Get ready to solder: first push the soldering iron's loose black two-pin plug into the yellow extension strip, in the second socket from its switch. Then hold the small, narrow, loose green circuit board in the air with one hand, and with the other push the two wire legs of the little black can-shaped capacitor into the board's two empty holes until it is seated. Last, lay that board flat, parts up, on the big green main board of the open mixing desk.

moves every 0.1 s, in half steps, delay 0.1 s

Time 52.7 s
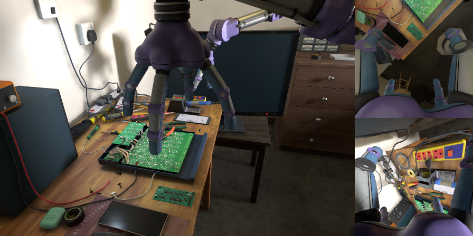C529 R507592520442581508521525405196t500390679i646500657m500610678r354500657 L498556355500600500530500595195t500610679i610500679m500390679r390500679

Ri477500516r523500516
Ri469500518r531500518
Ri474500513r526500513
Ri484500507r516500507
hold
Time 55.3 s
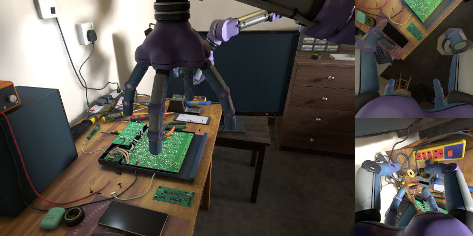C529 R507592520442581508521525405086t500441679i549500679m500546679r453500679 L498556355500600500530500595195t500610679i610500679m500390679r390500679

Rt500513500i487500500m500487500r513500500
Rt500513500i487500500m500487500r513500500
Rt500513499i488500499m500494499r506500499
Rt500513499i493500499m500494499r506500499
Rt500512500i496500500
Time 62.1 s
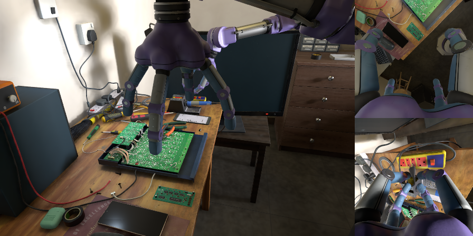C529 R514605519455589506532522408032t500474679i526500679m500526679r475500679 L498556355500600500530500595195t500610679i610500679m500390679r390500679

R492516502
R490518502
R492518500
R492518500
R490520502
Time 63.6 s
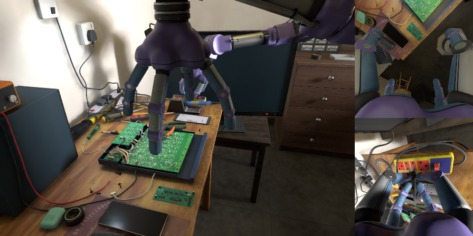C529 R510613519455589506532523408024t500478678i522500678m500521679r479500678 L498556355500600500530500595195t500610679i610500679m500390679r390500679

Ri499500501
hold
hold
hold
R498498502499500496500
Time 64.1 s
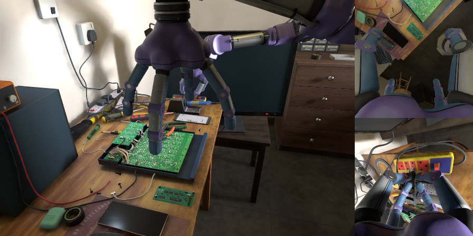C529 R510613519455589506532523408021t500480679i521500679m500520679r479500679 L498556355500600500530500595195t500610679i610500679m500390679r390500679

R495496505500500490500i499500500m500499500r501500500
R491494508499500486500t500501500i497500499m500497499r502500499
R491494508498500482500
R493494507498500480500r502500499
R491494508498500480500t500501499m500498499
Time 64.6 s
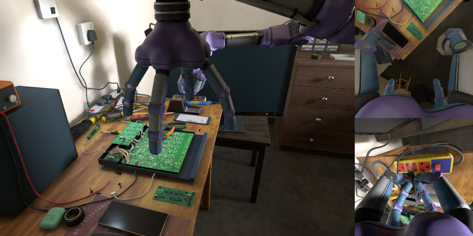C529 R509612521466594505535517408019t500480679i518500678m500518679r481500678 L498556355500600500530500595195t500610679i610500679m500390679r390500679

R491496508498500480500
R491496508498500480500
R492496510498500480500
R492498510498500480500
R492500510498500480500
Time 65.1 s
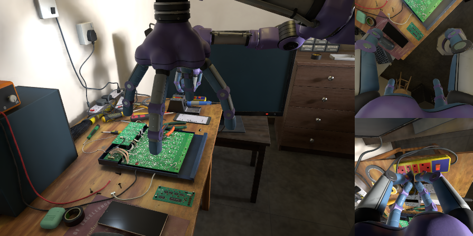C529 R508611523484599501538508408017t500481678i518500678m501518678r481500678 L498556355500600500530500595195t500610679i610500679m500390679r390500679

R494500509500502482500
R494500509500502482500
R495500507501500484500
R496500503500500490500
hold
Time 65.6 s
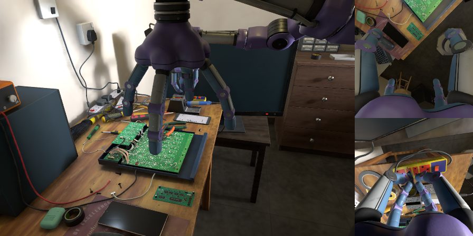C529 R507611525499600500538500407017t500481678i518500678m501518678r481500678 L498556355500600500530500595195t500610679i610500679m500390679r390500679

hold
hold
Rt500501500i497500499m499497499r503500499
Rt500503499i495500498m499495498r505500498
Ri496500498
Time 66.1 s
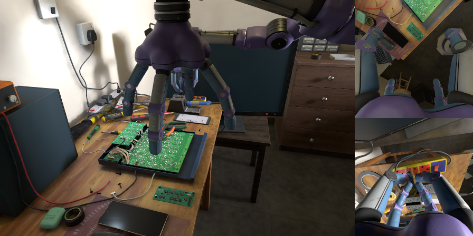C529 R507611525500600500538500407016t500482678i516500678m501517678r481500678 L498556355500600500530500595195t500610679i610500679m500390679r390500679

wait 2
Ri501500500m498498499r503501499
Rt500499501
hold
R500500500
R500498500t500501500
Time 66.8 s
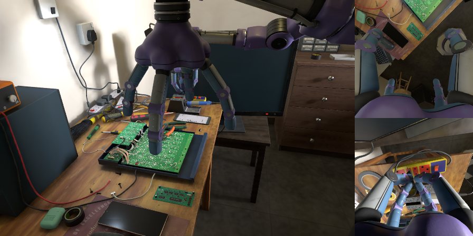C529 R507611525500600500538500407013t500483678i514500676m502516678r482499678 L498556355500600500530500595195t500610679i610500679m500390679r390500679

R500496500i499500501
R500494500i499500500m498497499r504501498
R500492500
R500490500t500501499i499500499
R500486500r504501498
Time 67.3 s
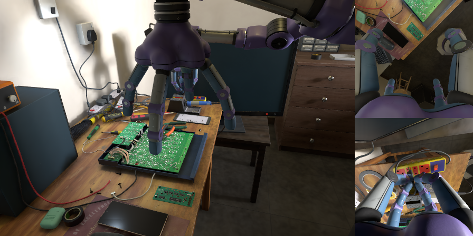C529 R507609525500600500538500407012t500484678i514500676m502515678r483499678 L498556355500600500530500595195t500610679i610500679m500390679r390500679

R500486500i499500500m498497499
R500488500
R500492500i499500500m498497498r505501498
Rm498497498
hold
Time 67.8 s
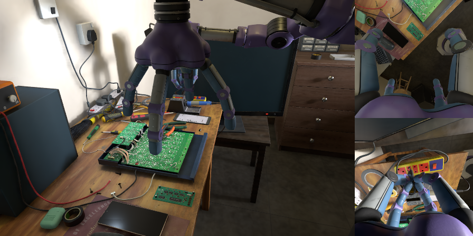C529 R507606525500600500538500407010t500485677i513500676m502514677r483499678 L498556355500600500530500595195t500610679i610500679m500390679r390500679

hold
hold
hold
hold
hold
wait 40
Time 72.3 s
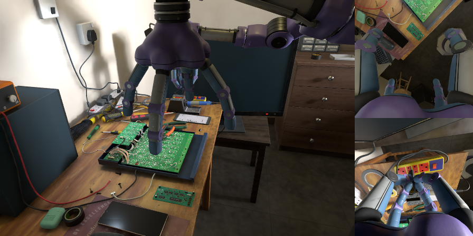C529 R507606525500600500538500407010t500485677i513500676m502514677r484499678 L498556355500600500530500595195t500610679i610500679m500390679r390500679

hold
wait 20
R500498500500508500500
R500498500500516500500
R500496500500524500500
R500494500500530500500
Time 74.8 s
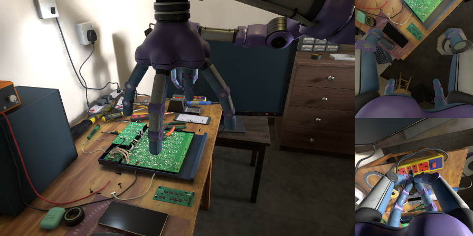C529 R507606525500600500530500405010t500485677i513500676m502514677r484499678 L498556355500600500530500595195t500610679i610500679m500390679r390500679

R500492500500534500500
R500492500500536500500
R500494500500536500500
R500496500500536502500
R500496500502538502500
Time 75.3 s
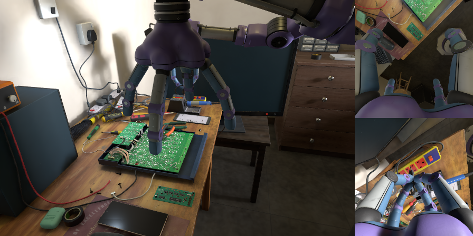C529 R507604525500600500498500400009t500485677i513500676m502514677r484499678 L498556355500600500530500595195t500610679i610500679m500390679r390500679

R500498502504538501500
R500498500505536503500
R502498500505536505500
R504498501505536505500
R502498500503536505500
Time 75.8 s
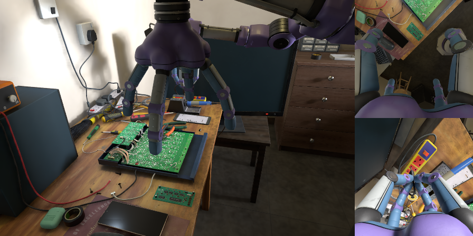C529 R507603525497600505463504407009t500485677i513499676m502514677r484499678 L498556355500600500530500595195t500610679i610500679m500390679r390500679

R502500500503536505500
R502498502506536507500
R502498500506536507500
R502498500504536507500
R502498500504534509500
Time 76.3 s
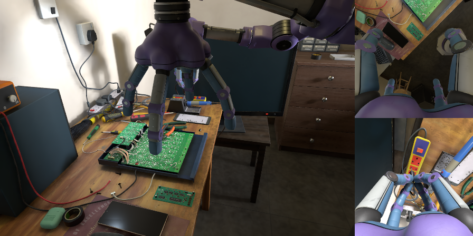C529 R507603526494599511434504425009t500485677i513499676m502513677r484500678 L498556355500600500530500595195t500610679i610500679m500390679r390500679

R502498502506534509500
R502498502504536509500
R502500500504536511500
R504500501504536511500
R502500500504536511500
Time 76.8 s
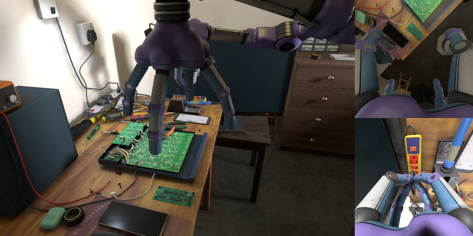C529 R508602526489598518413499451009t500485677i513499676m502513677r484500678 L498556355500600500530500595195t500610679i610500679m500390679r390500679

R502500500503534514500
R502500502503534514500
R502500502503534514500
R502502500503534514500
R504502499503534514500
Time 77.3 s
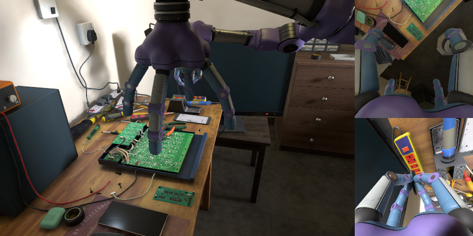C529 R508602526484595526402489482009t500485677i513499676m502513677r484500678 L498556355500600500530500595195t500610679i610500679m500390679r390500679

R502502500501534514500
R502502500501534516500
R502504502501534516500
R502502502501534516500
R502502500499534516500
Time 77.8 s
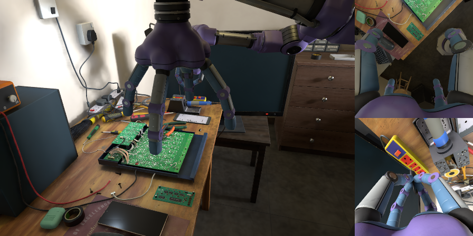C529 R509603527480592533404475513009t500485677i513499676m502513677r484500678 L498556355500600500530500595195t500610679i610500679m500390679r390500679

R504502499499532516500
R502502500499532516500
R500504500497532517500
R502504500495532517500
R502502502497532517500
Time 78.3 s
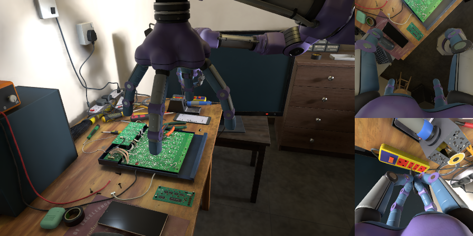C529 R509604527477590538418461542009t500485677i513499676m502513677r484500678 L498556355500600500530500595195t500610679i610500679m500390679r390500679

R500500500497530517500
R500502500497524513500
R502502500498518509500
Rm498499500r503500499
R500500500498502502500t500499501i500501500r502500499
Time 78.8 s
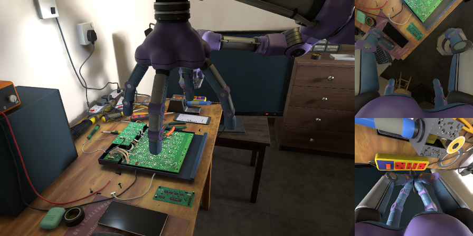C529 R509604527476588541435454560009t500485677i513499676m502513677r484500678 L498556355500600500530500595195t500610679i610500679m500390679r390500679

hold
R500500500500500500500
R500500500500502498500t500501500
R500498500500510498500i499500500m498498499r504500498
R498498498497520496500t500502499i498500499m498497498r505501497
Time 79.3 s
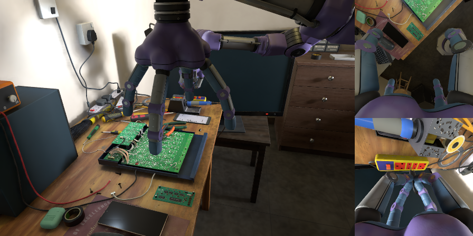C529 R509604527476588541436454561010t500484678i513500676m502514677r483500678 L498556355500600500530500595195t500610679i610500679m500390679r390500679

R496498499497528495500t500503498i496501498m498495497r507500496
R496500501494532493500t500504498i495501497m498494497r508500496
R496500501494532493500
R496498499496534493500
R496498499496536493500
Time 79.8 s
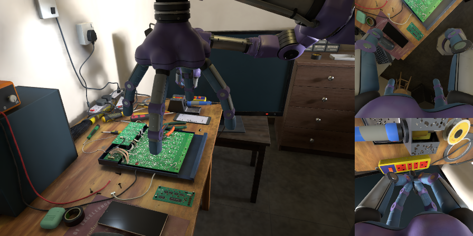C529 R509604527492591541452460578007t500486677i511499676m502513676r484499678 L498556355500600500530500595195t500610679i610500679m500390679r390500679

R496500499494536493500m498494497r508501496
R496502503494536493500
R495502503496534493500
R496502503497532495500
R496502501497532495500
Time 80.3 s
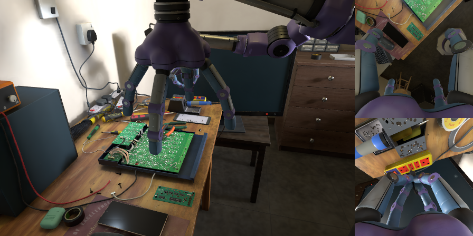C529 R509604528511593536478467592007t500486677i512499676m502513677r485499678 L498556355500600500530500595195t500610679i610500679m500390679r390500679

R498502502497528495500
R498502500497524495500
R500502500497514496500
hold
hold
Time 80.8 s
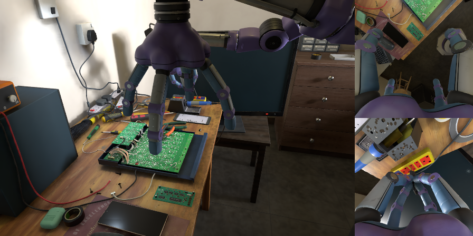C529 R509605528522593530496470595007t500486677i512499676m502513677r485499678 L498556355500600500530500595195t500610679i610500679m500390679r390500679

hold
R500500502497494505500
R500500502492488510500
R500502502i495501498
R500504502t500504498i494501497m498493496r509501495
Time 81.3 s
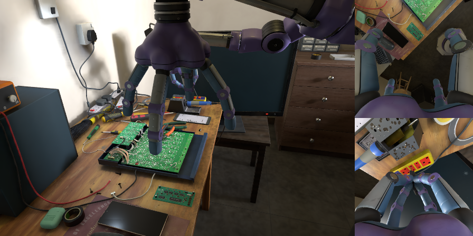C529 R509605528517595528493473596007t500486677i512499676m502513677r485499678 L498556355500600500530500595195t500610679i610500679m500390679r390500679

R500508498t500503499i495501498m498494497r508501496
R500510500i496501498r507501496
R500512500
R500514500r508501496
R500514500
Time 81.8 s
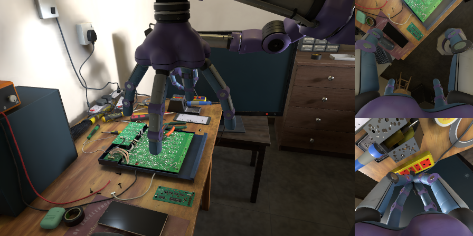C529 R508607528516595528492473596007t500486677i511499676m502513677r485499678 L498556355500600500530500595195t500610679i610500679m500390679r390500679

R500512500
R500508500
R500506502
R500506500
R500504500
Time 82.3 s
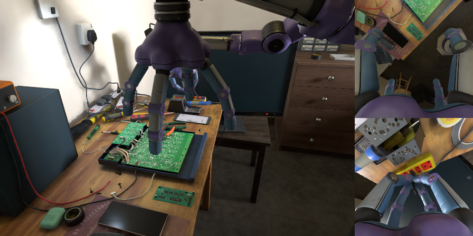C529 R509610528517595528492473596007t500486677i511499676m502513677r485499678 L498556355500600500530500595195t500610679i610500679m500390679r390500679

R500504500
R500504500
hold
Rt500503498i495501497m498493497
Rt500504498i494501497m498492496r510501495
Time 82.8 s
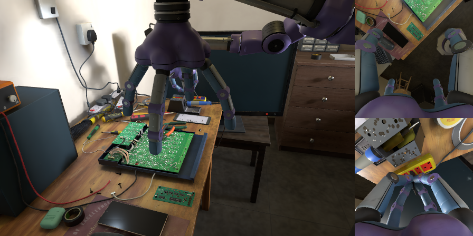C529 R508611528516595528492473596006t500487677i511499676m502512677r485499677 L498556355500600500530500595195t500610679i610500679m500390679r390500679

Rt500505497i492501496m498491495r511501494
Rt500507496i489501494m498487493r514501492
R500500500t500513492i482501488m498480487r522501486
R500498498t500514492i481501487m498478486r523501485
Rt500511494i484501490m498482489r520501488
R498498498t500508495i488501493m497486492r515501491
R498500498r516501491
R500504498
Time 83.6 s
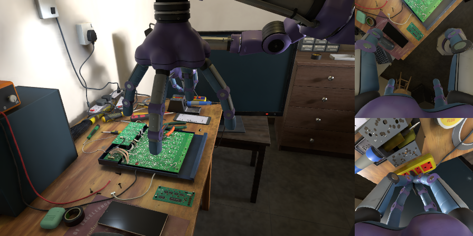C529 R508611527516595528492473596005t500488677i510499676m503512676r486499677 L498556355500600500530500595195t500610679i610500679m500390679r390500679

R500506498
R500508500t500509495i486501492m497484491r517501490
R500512500t500511494i484501490m498481489r520501488
R500514500t500513492i482501488m498479487r522501486
Rt500514492i481501487m498478486r523501485
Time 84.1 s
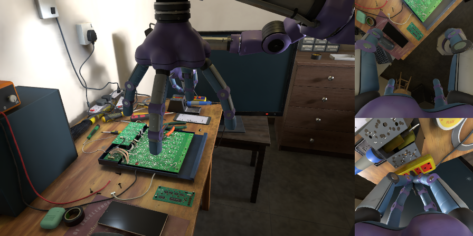C529 R508611527516595528492473596005t500488677i510499676m502511677r486499677 L498556355500600500530500595195t500610679i610500679m500390679r390500679

R502516502
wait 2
R502510502
R500504500
R500500500
R500498500
R500496502r523501485
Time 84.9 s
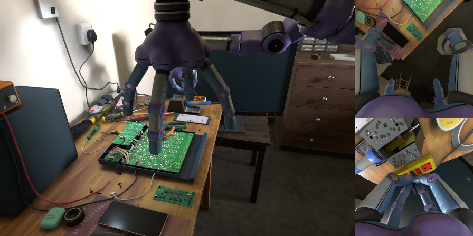C529 R508611527516595528492473596004t500488677i509499676m503512677r487499677 L498556355500600500530500595195t500610679i610500679m500390679r390500679

R500494502t500509495i487501492m497484491r517501491
R500494500i488501492m497485491r516501491
Ri487501492
Rm497484491r517501490
hold
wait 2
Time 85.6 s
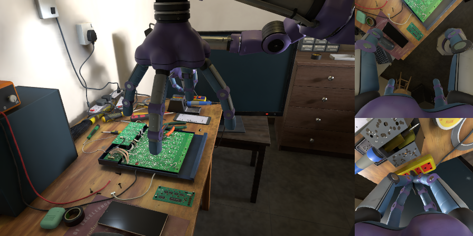C529 R508610527516595528492473596004t500488677i510499676m503511677r486498678 L498556355500600500530500595195t500610679i610500679m500390679r390500679

hold
R500496500
hold
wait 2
R500500500 L496524511515496501500
R500502500i487501492 L493548524529492502500
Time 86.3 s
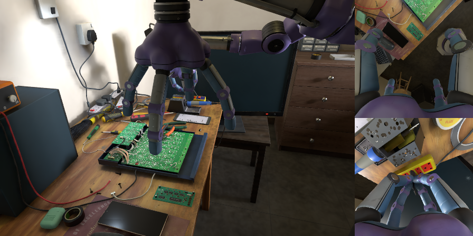C529 R508610527516595528492473596004t500488677i510499676m503511677r486498678 L498556355500600500530500595195t500610679i610500679m500390679r390500679

R498502498t500505497i493501495m497491494r511502493 L491558526535488503500
R498502498t500496500i505501500m497503499r499502498 L490552529538488505500
Rt500489501i513501502m497511501r491502500 L490548529536488505500
R500498500t500489502i513501503m497512502r490501501 L490546529536486505500
R502480500m498512503r491501502 L491540528536486505500
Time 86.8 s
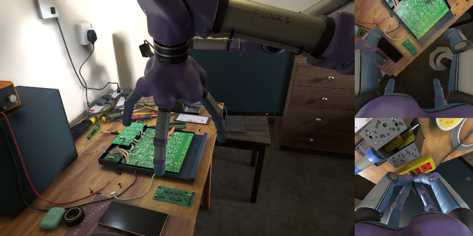C529 R508610527516595528492473596012t500483677i514499676m501515677r483499677 L495569363496596529521473594195t500610679i610500679m500390679r390500679

R502464500t500494501i508500501m500509501r492500501 L491538524535484503500
R500454500500498500500t500484500i517500500m500516500r484500500 L488534523535484503500
R502456498498496500500t500495500i506500500m500504500r495500500 L488532523534482505500
R504464491494490499500t500487500i514500501m500513500r487500501 L490530520534482505500
R505472483492484500500t500481500i520500500m500520500r480500500 L491528518534482505500
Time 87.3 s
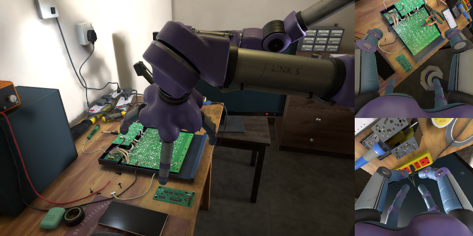C529 R508601527515595528491473596048t500466679i533500678m500533679r467500679 L492578371487582556510445583195t500610679i610500679m500390679r390500679

R505478476490478500500t500469500i532500500m500532500r468500500 L488526513534480505500
R509482472486474501500t500466500i537500500m500537500r463500500 L490524510531478504500
R508482470484470501500t500463500i539500500m500539500r461500500 L491522508531478504500
R508482468484470503500t500461499i539500499m500539499r461500499 L491520506531478504500
R508482468484470503500t500466499i531500500m500531500r469500500 L492522502529478502500
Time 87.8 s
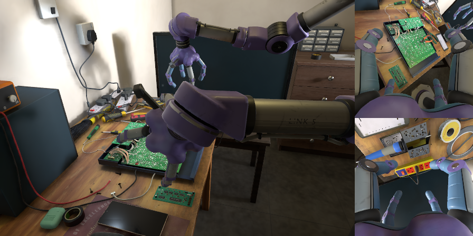C529 R509595520509598521470483594130t500425680i574500680m500574680r426500680 L489584376473562574498423564195t500610679i610500679m500390679r390500679

R508482468484470501500t500480499i523500499m500523499r477500499 L492522500529478502500
R506482470484470501500t500492500 L493522495529476502500
R506482468484472501500t500497500 L496522493529474500500
R506482470486472501500 L498524492529474500500
R507484472486472501500 L498524490526476499500
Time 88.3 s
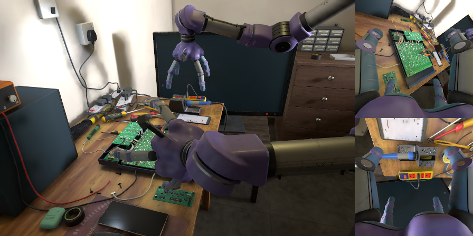C529 R511590511502600509446493584196t500391679i610500679m500610679r390500679 L487589376456541580487409540195t500610679i610500679m500390679r390500679

R505488476488478500500t500501500 L498516492516484499500
R503490485492486500500t500501500 L500506498506492501500
R500496492494492499500 L500502500
hold
R500500500500500500500
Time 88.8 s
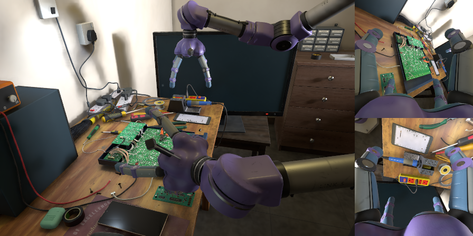C529 R512587505500600500431500573196t500391679i610500679m500610679r390500679 L486592374446531579483405526195t500610679i610500679m500390679r390500679

hold
hold
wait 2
R500502500
hold
hold
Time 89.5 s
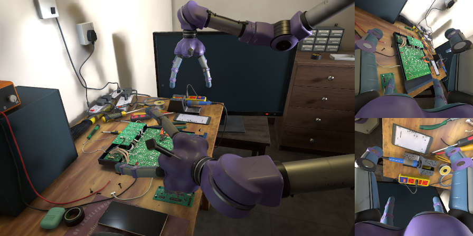C529 R512587505500600500431500573196t500391679i610500679m500610679r390500679 L486592374446531578483405526195t500610679i610500679m500390679r390500679

hold
Ri502500499r498500499
Ri512500495r488500495
Ri524500489r479500490
Ri531500482r475500486
Ri520500487r482500489
Ri512500491r485500490
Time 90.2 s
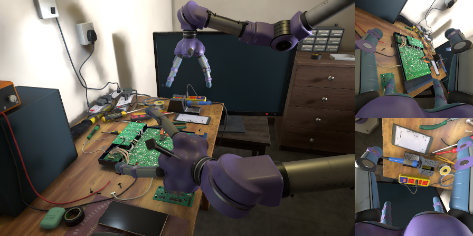C529 R512587505500600500431500573196t500390679i637500665m500610679r368500668 L486592374446531578483405526195t500610679i610500679m500390679r390500679

Ri506500494r490500492
Rr493500494
hold
R502500498500496500500t500511500i502500499m500488500 L500506500
R503500493502488502500t500512500 L500514500
